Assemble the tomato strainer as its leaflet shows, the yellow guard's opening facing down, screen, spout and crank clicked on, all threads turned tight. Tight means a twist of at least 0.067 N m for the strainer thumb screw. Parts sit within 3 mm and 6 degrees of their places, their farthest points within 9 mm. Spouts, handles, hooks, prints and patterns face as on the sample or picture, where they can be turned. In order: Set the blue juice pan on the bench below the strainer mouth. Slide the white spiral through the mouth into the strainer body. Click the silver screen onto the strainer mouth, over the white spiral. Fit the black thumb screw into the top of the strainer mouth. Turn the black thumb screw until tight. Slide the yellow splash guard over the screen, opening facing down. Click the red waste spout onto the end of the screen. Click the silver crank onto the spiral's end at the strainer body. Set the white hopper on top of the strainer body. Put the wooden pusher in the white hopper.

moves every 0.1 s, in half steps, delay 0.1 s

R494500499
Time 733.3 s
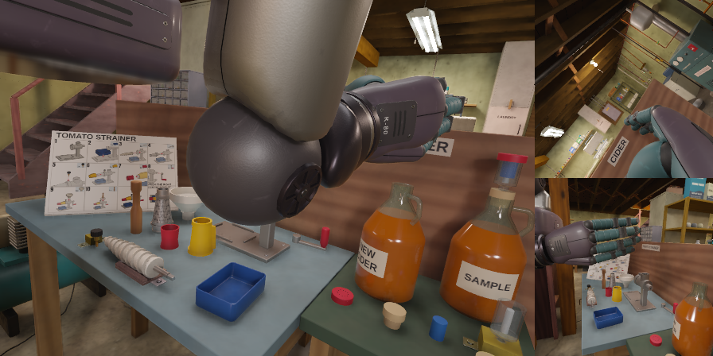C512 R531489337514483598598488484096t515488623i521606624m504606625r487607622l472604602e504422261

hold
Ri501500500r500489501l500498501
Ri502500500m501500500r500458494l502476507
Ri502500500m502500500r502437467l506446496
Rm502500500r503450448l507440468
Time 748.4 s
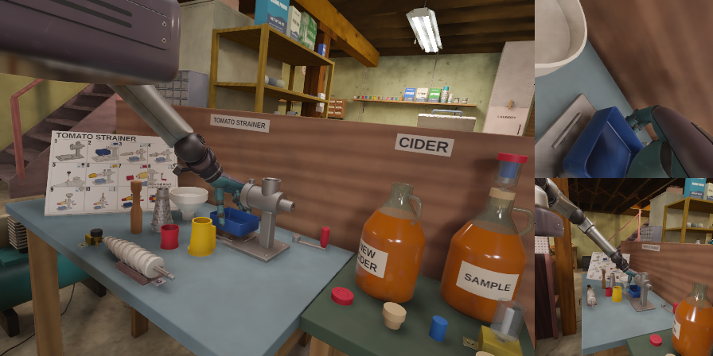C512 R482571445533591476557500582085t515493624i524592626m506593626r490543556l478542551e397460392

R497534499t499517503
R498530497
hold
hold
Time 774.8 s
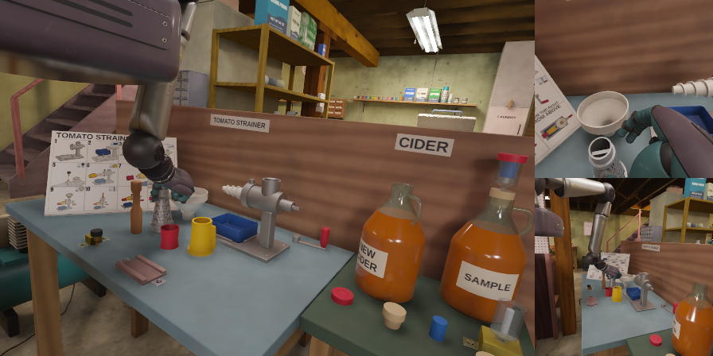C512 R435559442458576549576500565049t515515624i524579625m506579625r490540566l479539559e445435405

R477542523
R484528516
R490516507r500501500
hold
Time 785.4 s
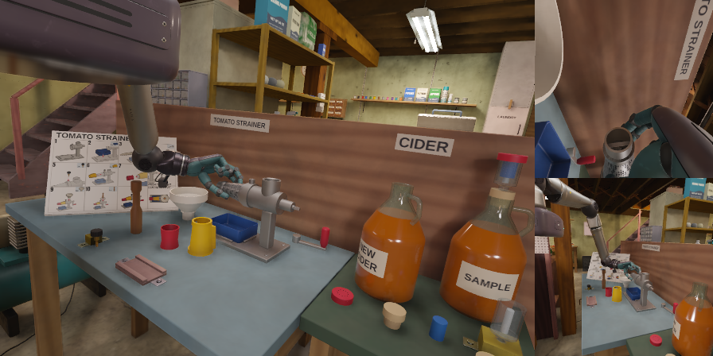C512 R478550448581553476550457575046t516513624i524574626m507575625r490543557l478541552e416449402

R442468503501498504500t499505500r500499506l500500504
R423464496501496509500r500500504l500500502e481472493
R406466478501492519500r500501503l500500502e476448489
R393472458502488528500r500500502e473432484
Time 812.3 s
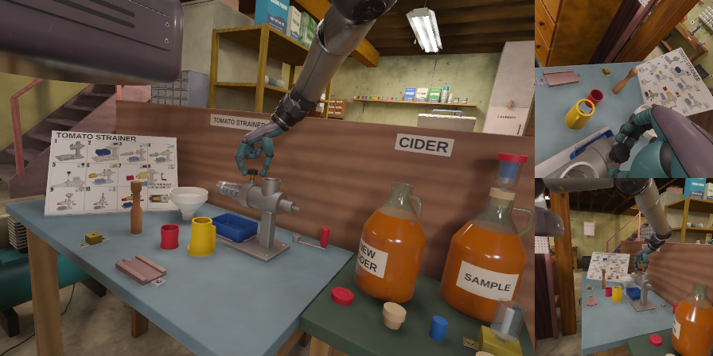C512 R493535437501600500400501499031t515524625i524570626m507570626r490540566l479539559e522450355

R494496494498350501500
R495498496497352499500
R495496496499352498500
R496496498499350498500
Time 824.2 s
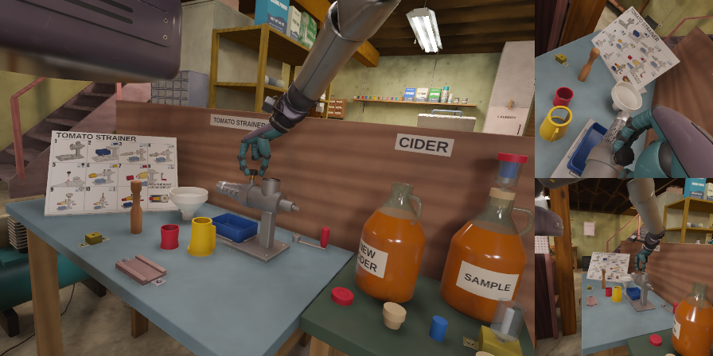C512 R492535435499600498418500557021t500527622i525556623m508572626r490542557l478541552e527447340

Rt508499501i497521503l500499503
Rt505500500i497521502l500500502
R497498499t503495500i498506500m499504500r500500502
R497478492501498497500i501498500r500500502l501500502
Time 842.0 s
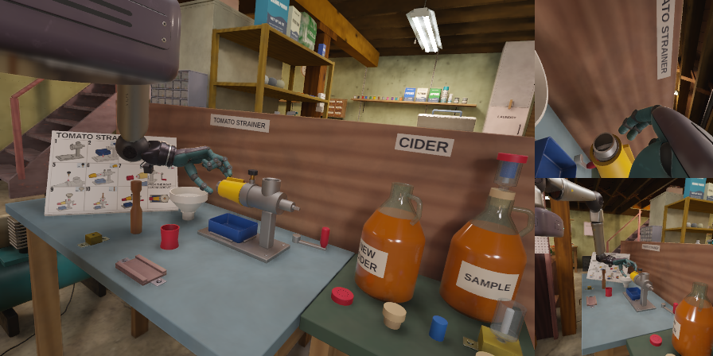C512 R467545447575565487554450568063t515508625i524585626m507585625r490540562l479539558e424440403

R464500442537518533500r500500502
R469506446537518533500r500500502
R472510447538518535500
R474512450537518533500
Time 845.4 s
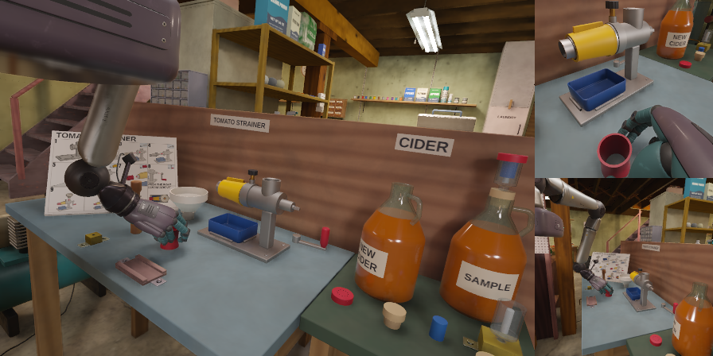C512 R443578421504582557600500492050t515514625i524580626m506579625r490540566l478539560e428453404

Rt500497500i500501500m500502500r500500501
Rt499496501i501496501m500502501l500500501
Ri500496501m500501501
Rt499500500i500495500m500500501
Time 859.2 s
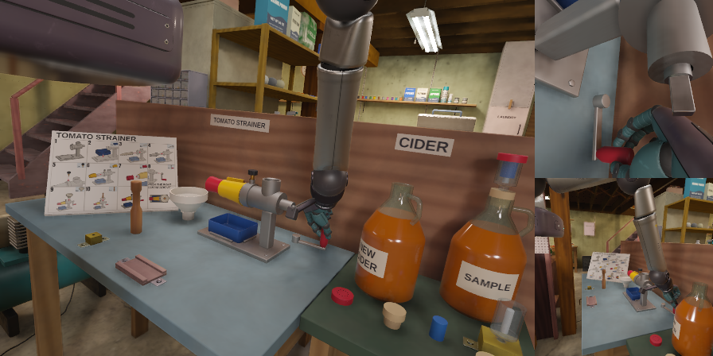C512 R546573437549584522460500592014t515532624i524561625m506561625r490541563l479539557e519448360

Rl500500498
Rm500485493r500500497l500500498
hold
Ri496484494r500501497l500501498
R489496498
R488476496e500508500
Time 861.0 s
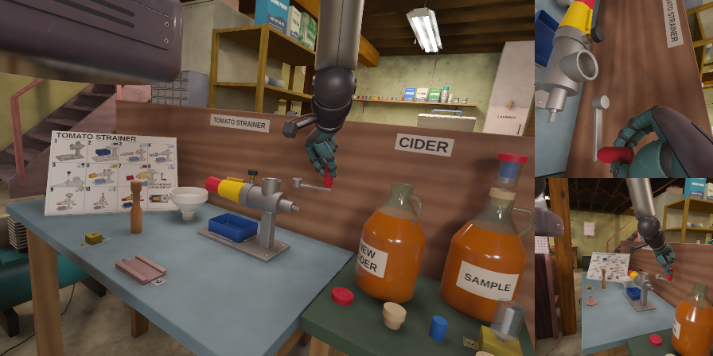C512 R538525420550584521461500592014t515532624i523561626m506560625r490542556l478542551e511401346

R443482382498500501500
R444534383
R449572395499502503500
R457604411
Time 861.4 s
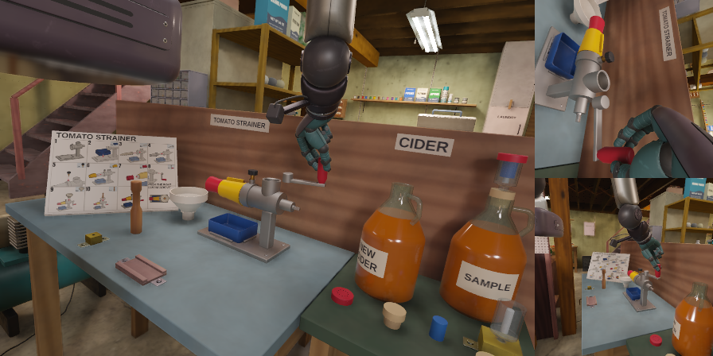C512 R530522403550584521462500592014t515532624i523561626m506560625r490542556l478542551e507392337

R465622425
R470634436
R472638444
R473640448e555650526
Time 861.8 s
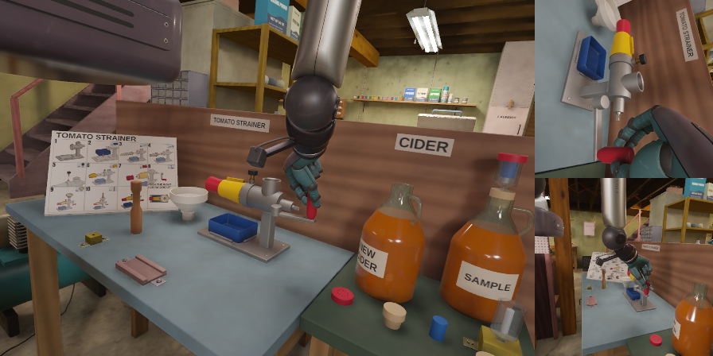C512 R525541391549585521462499593014t515532624i523561626m506560625r490542556l478542551e516405339

R474640450498502501500e545650521
R476632453e535642513
R479618461e524626511
R486596471
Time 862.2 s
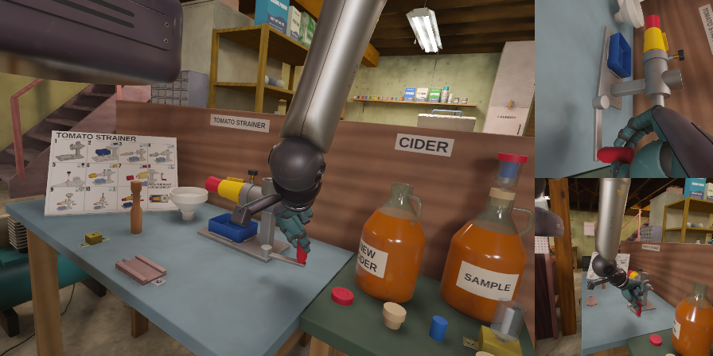C512 R521562384549585520463500593014t515532624i523561626m506560625r490542556l478542551e524427341

R489572481
R493546490
hold
hold
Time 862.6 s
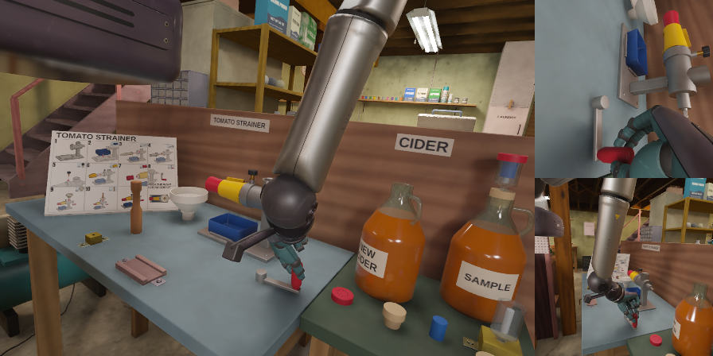C512 R520573382549585520463500593014t515532624i523561626m506560625r490542556l478542551e527441340

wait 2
Rt502530488r500501500
hold
R496502498
hold
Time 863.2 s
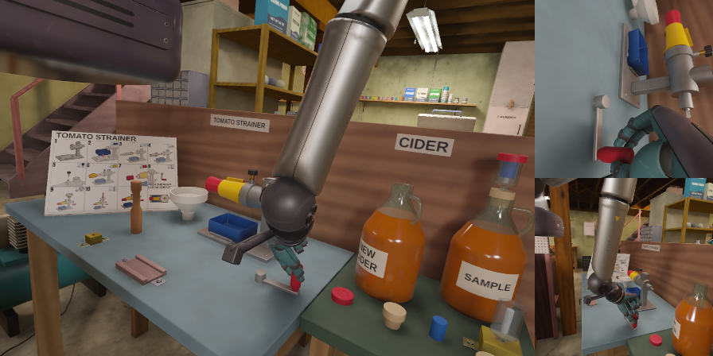C512 R520573382549585519463500593014t515532624i523561626m506560625r490543556l478542551e527442341

R494502499
hold
hold
hold
R499502498
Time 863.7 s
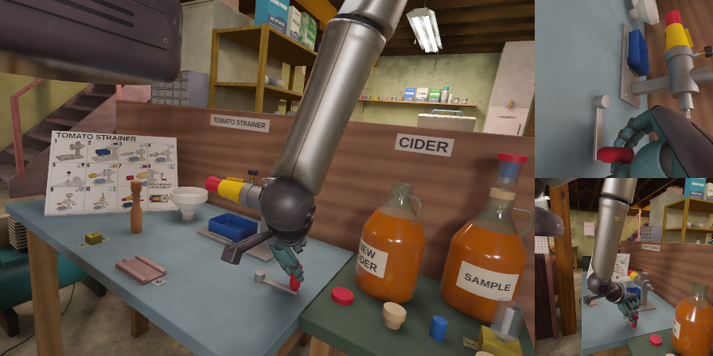C512 R519573382549585519463500593014t515532624i523561625m506560625r490543556l478542551e527442341

hold
Rt501516495i499491497m500492497
Rt500499500i500499500m500499500
Rt500498500i500502500m500502500
Rt500497500i499504500m500504500
hold
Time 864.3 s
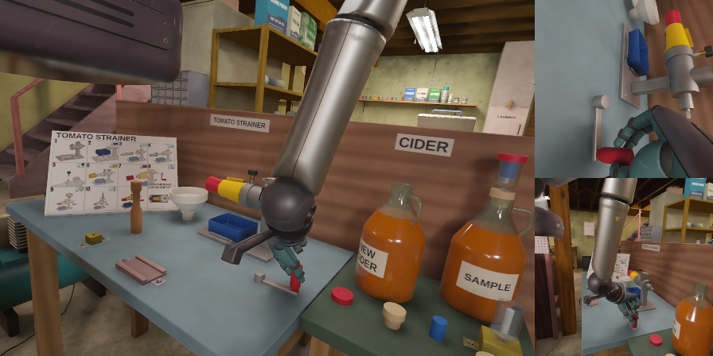C512 R520574382549585519463500593018t515529625i524563626m506562626r490543556l478542551e527442341

Ri500502500
R491492497t500495500i500506500m500506500r500499504l500500502
R480474492l500499503
R467462493504506502500t500491500i500510500m500510500r500497504l501498506
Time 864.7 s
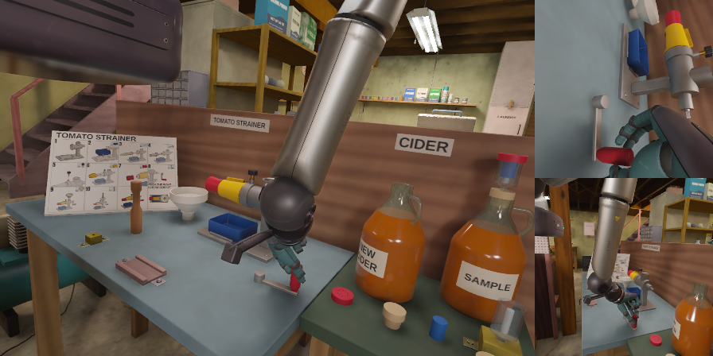C512 R519573382549585519463500593027t514525625i523568626m506567626r490542558l478541552e527442341

R457460497508516509500t501493500r500499505
R450468504513526516500i501505500r500499505l500500503
R452478510514534522500t500498500r500500504l500500502
R454486514517536525500l500500502
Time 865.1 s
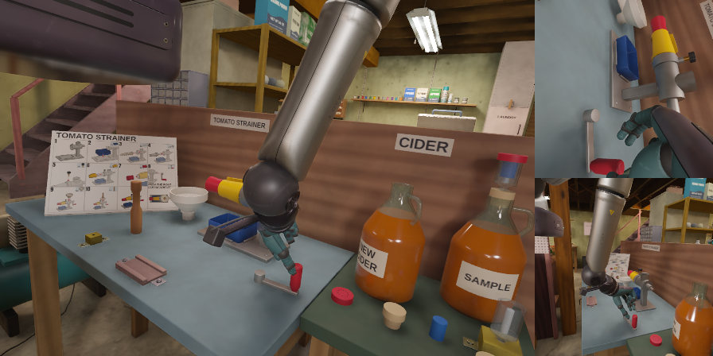C512 R513567382546587519472494596043t515518625i524576626m506576626r490540564l478540557e527439340

R457492514518538527500
R458494513519538526500r500500501
R459494515519538526500e506538479
R457494514518538524500l501499501e506540479
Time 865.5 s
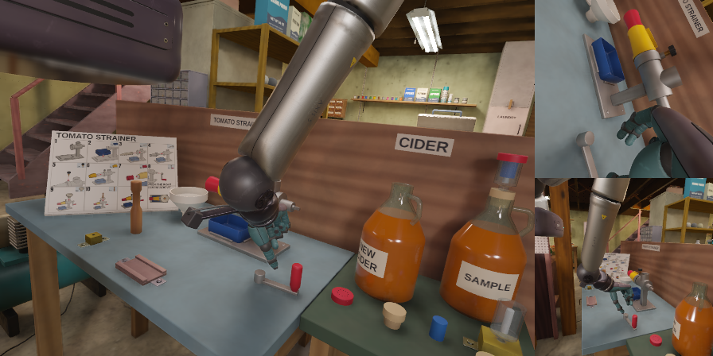C512 R506565384537591519493483598044t515517625i524576626m506576626r490540566l478540559e528442335

R453494517517538525500e502546482
R456502517514534522500
R467520519511526517500
R479528516507516510500
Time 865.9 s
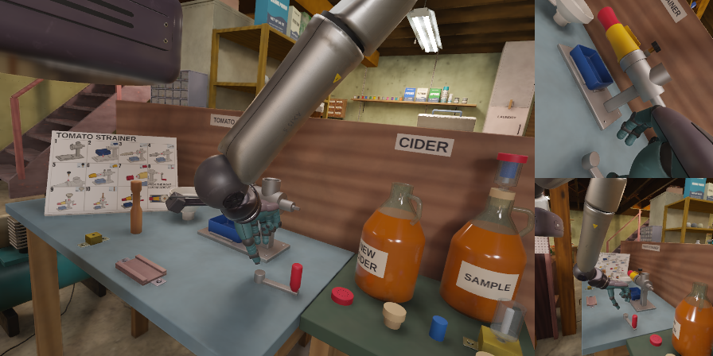C512 R499565387529593520515475595044t515517625i524576626m506576626r490540566l479539560e529450330

R489524509
hold
hold
hold
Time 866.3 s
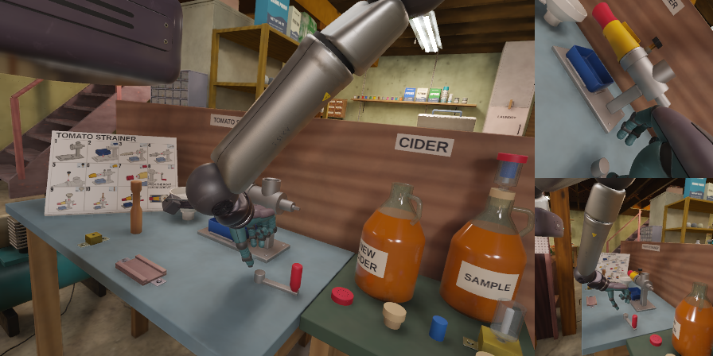C512 R498568389527594521521473594044t515517625i524576626m506576626r490540566l479539560e528456330

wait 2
R504518499
R510536501t500501500i500498500m500499500
R517554503501498502500t501509498i499495499m500495498r500500499l500500499
R519562504t500504500i500496500m500496500r500501500
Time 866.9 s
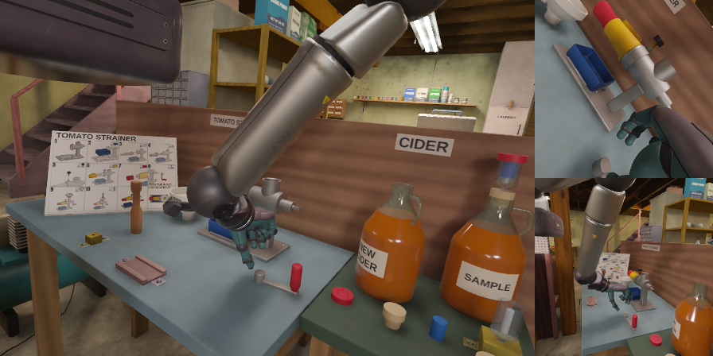C512 R498570390527594521521473594043t515518625i524576626m506576626r490540566l479539560e528457331

R519560507t501511498i499494499m500494498r500500499
R514552507t500498500i500501500m500500501r500500501
R511536505t500498500i500501500m500501500
hold
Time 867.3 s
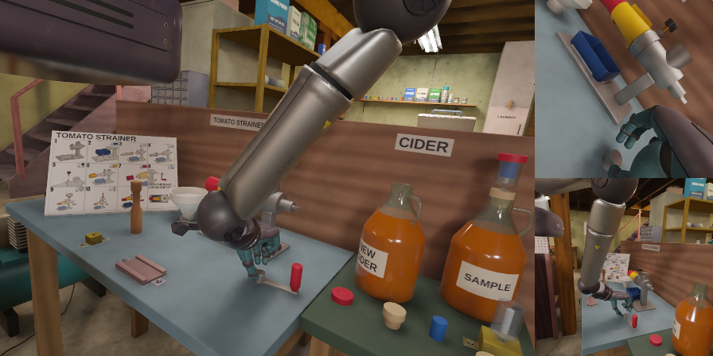C512 R501579391526594521521473594029t516526623i523570625m506570625r490540566l479539559e527463332

hold
Rt500503501i500496500m500495500
hold
R499504498t500503500i500496500
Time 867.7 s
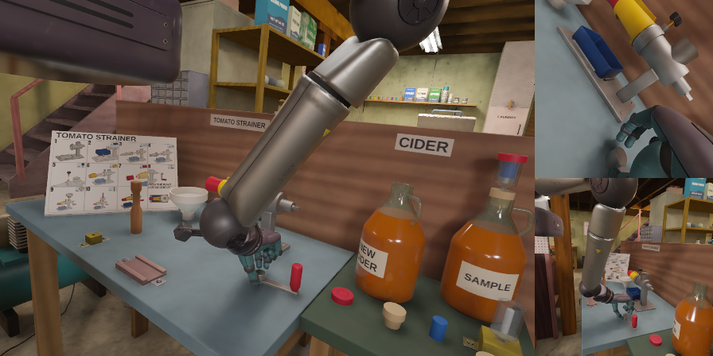C512 R502581391526594521521473594033t515523624i523571625m506571625r490540567l479539559e527464332

Rt500504500i500496500m500495500
Rt500504500i500496500m500495500
Ri500496500m500495500
Rt500499500i500496500m499500500
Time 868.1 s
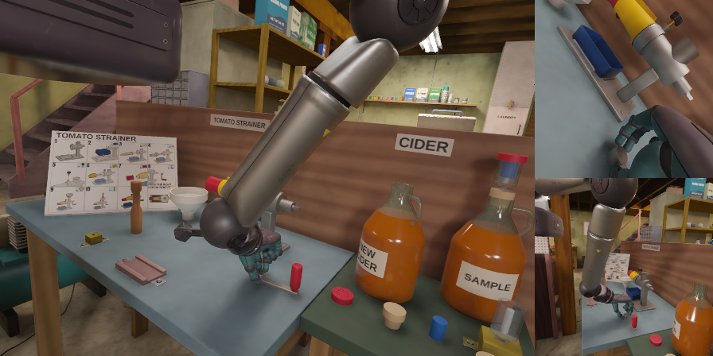C512 R502581391526594521521473594022t515528624i523566625m506564625r490540567l479539559e527464332

Ri500496500
Ri500495500
Rt501507499i500498499m500496499r500500499
Rt502519495i499493498m500491497r500500497l500501498
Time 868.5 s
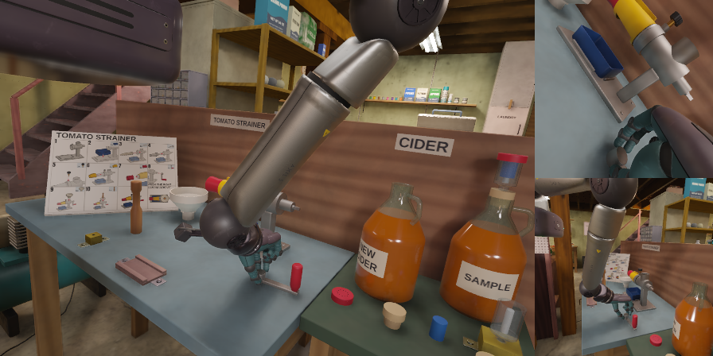C512 R502581391526594521521473594021t515527624i524562626m505564625r490540567l479539559e527465332

Rt503528490i498489495m500487494l501500497
Rm500488495r500500497l501500497
Rt503526490i498486495m500487494r500500497l501501498
Rr500500497l500500498
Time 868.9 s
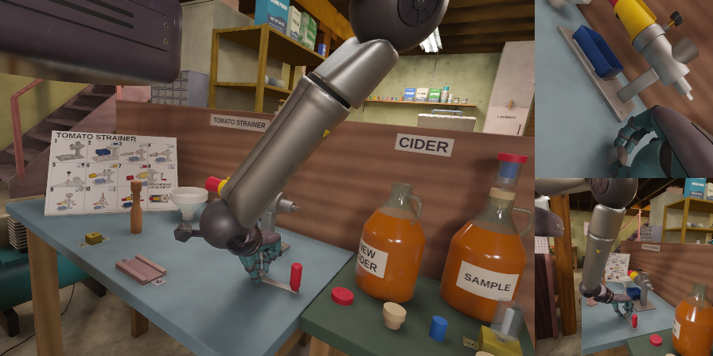C512 R502581391526594521521473594016t515531624i524562625m506562625r490540563l479539556e527465332

Rt503526490i497485495r500500497l500500498
Rt503527489m500486494r500500497l500500498
Rt503528489l500501498
Rm499486494r500501497l500501498
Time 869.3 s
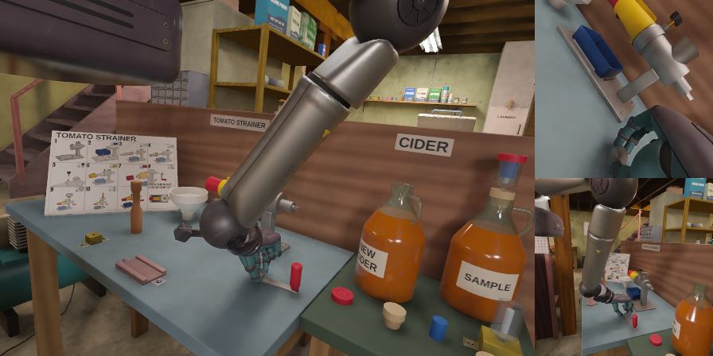C512 R502581391526594521521473594016t515531624i524562625m506562625r490540560l479539554e527465332

R499498498t503529488i497485494
R502480499501500502500e502482503
R504460502503500505500r499501499l500501499
R513448506511502517500
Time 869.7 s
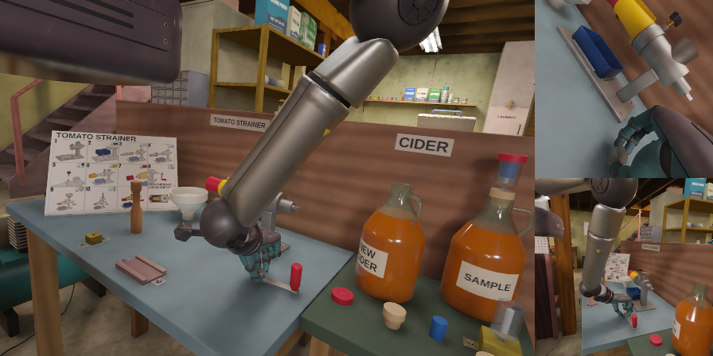C512 R502580391526594521521473594016t515531624i523562625m505561625r490541557l479540552e527464332

R524446511516502528500
R532454512520502537500r500502499
R535460513522502543500
R535466513523504545500
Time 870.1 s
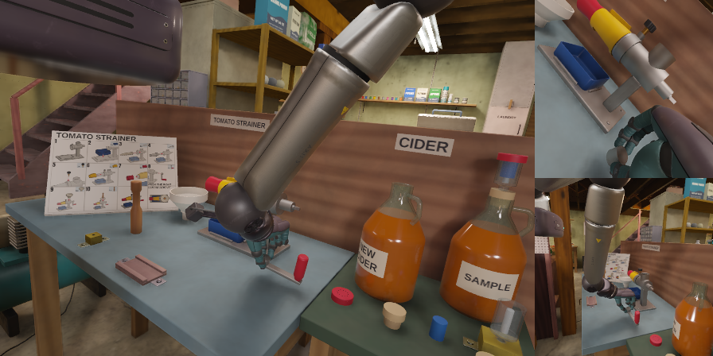C512 R504572394515595528525469592016t515530624i523562625m505561625r490542556l478541551e529456325

R534470511523504545500e500496431
R531474511523504545500e496510433
R532476508523502545500
R530480509523502545500
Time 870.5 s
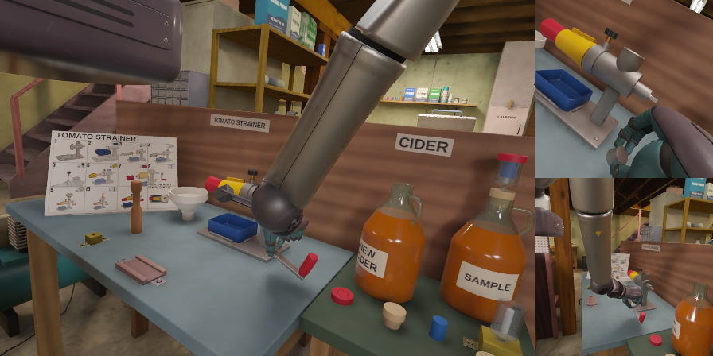C512 R509567397493592539535465587016t515530624i523562625m505561625r490543556l478541551e529453312

R530480509524504547500
R527482508522504548500
R525480509522504548500
R524480511522502548500
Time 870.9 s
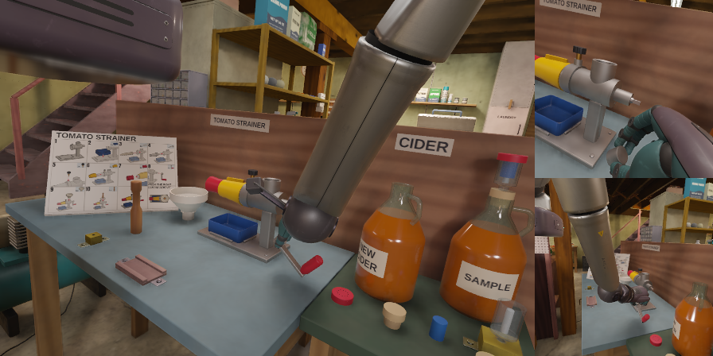C512 R513563399472582550545465582016t515530624i523562625m505561625r490543556l478541551e528455305

R524480511524502547500
R524480511524502547500e502526547
R524480511524504547500e500534543
R522480512522502548500e498538544
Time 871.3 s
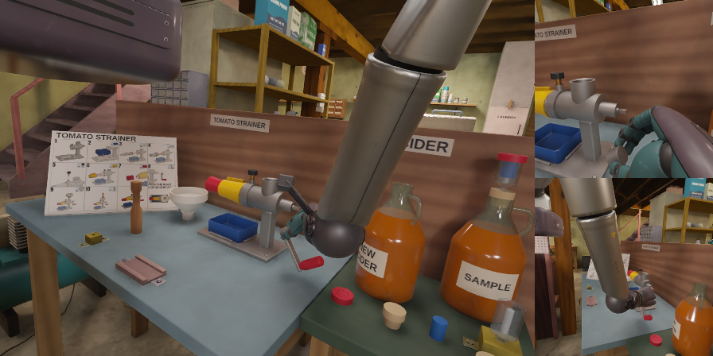C512 R517559401455566560555467577016t515530624i523562625m505561625r490543556l478541551e529456308

R523480513522502548500
R526478514521502546500
R527478516523504545500
R532474519523504545500
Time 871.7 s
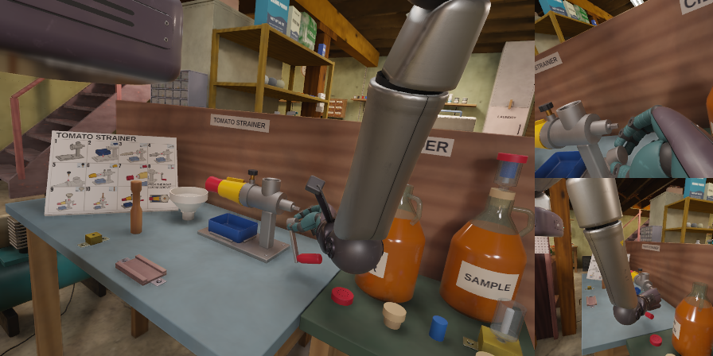C512 R521555404441545567563474573016t515530624i523562625m505561625r490543556l478541551e528461311

R533478524523504545500
R532488534519504536500
R528504539511502524500e486560555
R519508533506502513500
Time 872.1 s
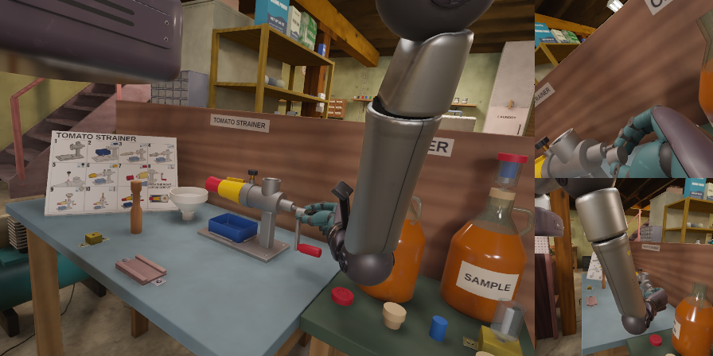C512 R526551408435522573570481569016t515530624i523562625m505561625r490543556l478541551e527467315

hold
Rt502529488i499485495
hold
hold
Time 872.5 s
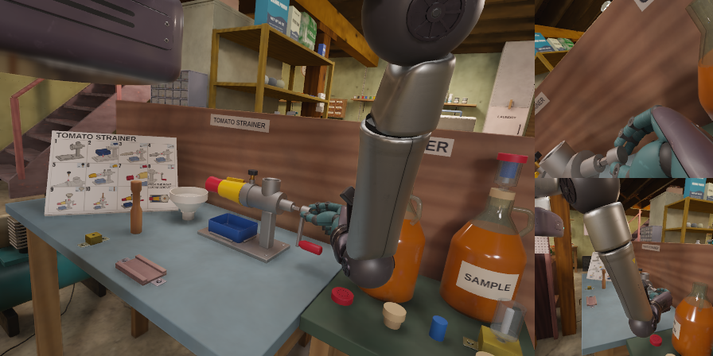C512 R529552412434516574572483568016t515531624i523561625m505561625r490543556l478541551e526471318

hold
R496500501504500495500
R494500502511500491500
R491500504516498487500
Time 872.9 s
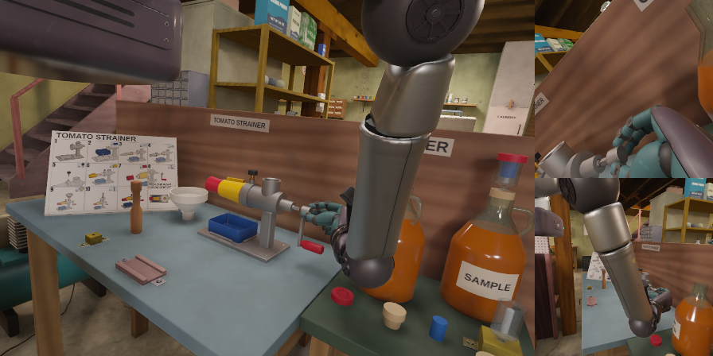C512 R529552412435516574572483567015t514531624i525561625m505561625r490543556l478541551e526471318

R489502505517498486500
R479500509514498488500
R474500512
R476500511
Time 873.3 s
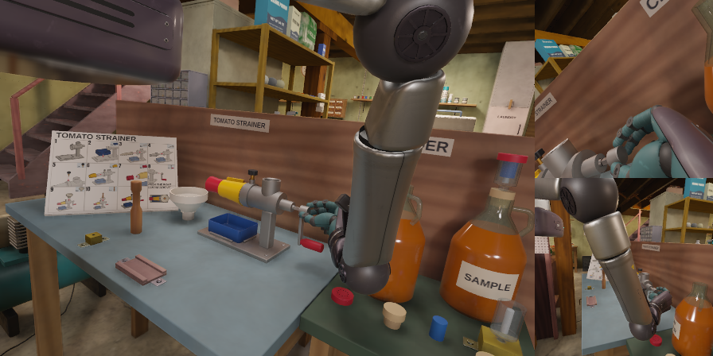C512 R528552413435515575570473566015t514531624i525561625m505561625r490543556l478541551e525475319

hold
Rt506528489i496486495
hold
hold
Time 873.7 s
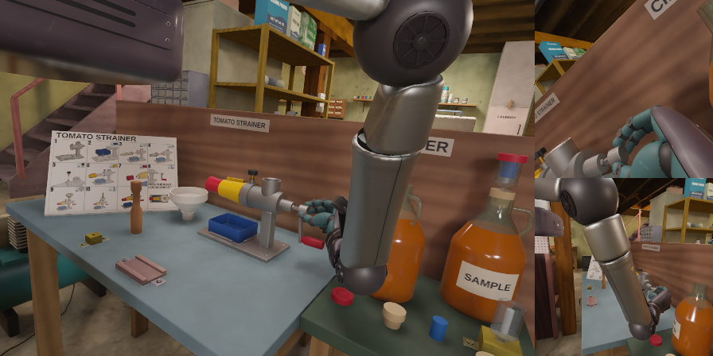C512 R527552414436515575570470565015t512532623i525561625m505562625r490543556l478541551e525475319

Re494514538
R481502508e495502561
Re495494590
Re492490606
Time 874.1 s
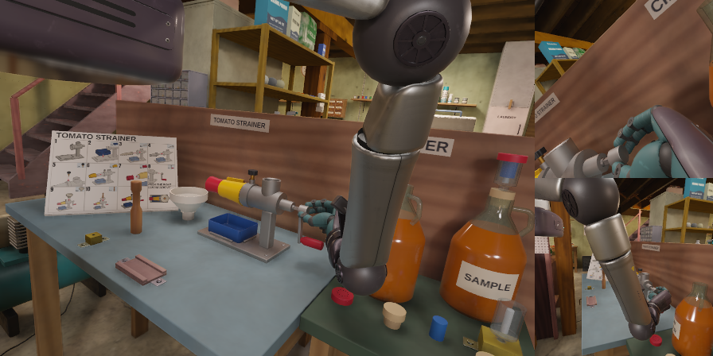C512 R527552414436515575570470565015t513532623i524562625m505562625r490543556l478541551e525475320

Re485490615
Rt507528489i497484494m500484493e479496617
R481500508498500501500t505528488i497485494m500485493e476498612
R484500506493500504500e479496588
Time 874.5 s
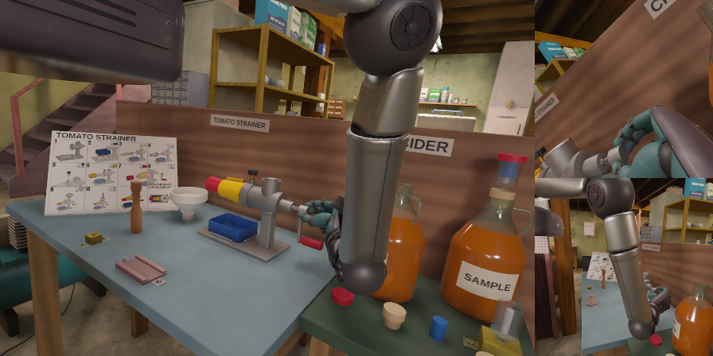C512 R527552414436515575570470565015t513532623i524562625m505562625r490543556l478541551e525471333

R488500503488500511500
R489500505481498515500
R489500505478498517500
R489500505482498512500
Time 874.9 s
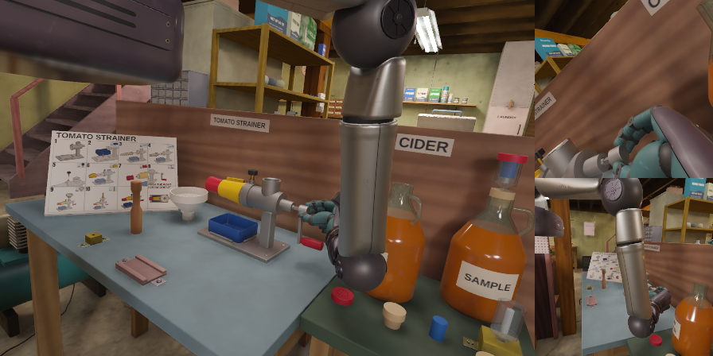C512 R527552414435516575571476566015t512532623i523562625m506563625r490543556l478541551e524467343

R489502505492498506500
R486502504505500497500
R486502504517500489500
R486502504525500483500
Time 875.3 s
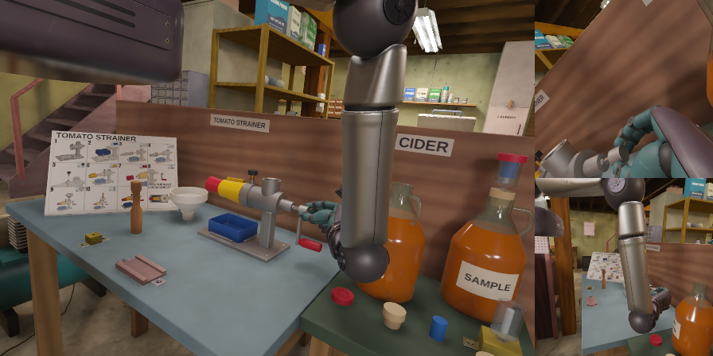C512 R527552414434518573571483568015t512532623i523562625m506563625r490543556l478541551e524464344

R486502504528500481500
R486502504530498480500t507527489m500484493
R485502503530500480500
R485502503524500482500
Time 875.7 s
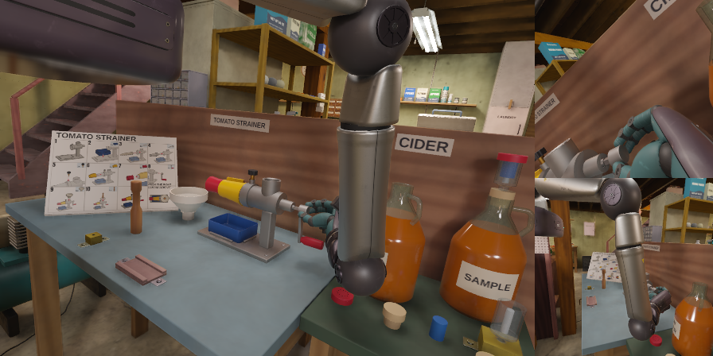C512 R527551414436513576569468565015t512532623i523562625m506563625r490543556l478541551e523470342

hold
R486502504500498500500
R484502506487498509500
R484500508479498516500
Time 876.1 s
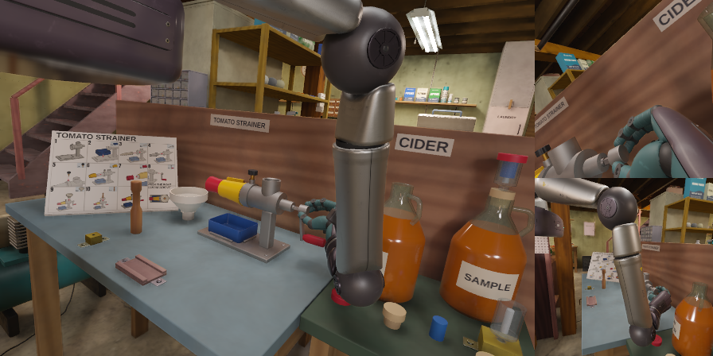C512 R527552414437511577567457561015t513532623i523562625m506563625r490543556l478541551e522475341

R482500509477500515500
hold
R481500508490498507500
hold
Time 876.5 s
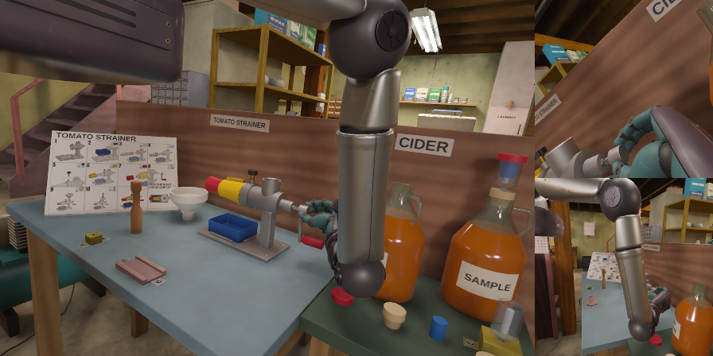C512 R527552414436514576570468565015t513532623i523562625m506563625r490543556l478541551e523470343

hold
hold
R484502506
R496502498
R508502490
